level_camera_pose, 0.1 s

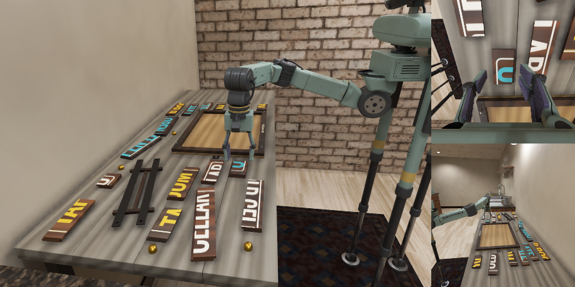R 61 418 797, 0 100 0, -98 0 21, 64. Base. Camera 479, -2 42 91, 100 4 0
R515605449500600500402500521064 B500500500

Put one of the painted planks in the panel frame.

hold
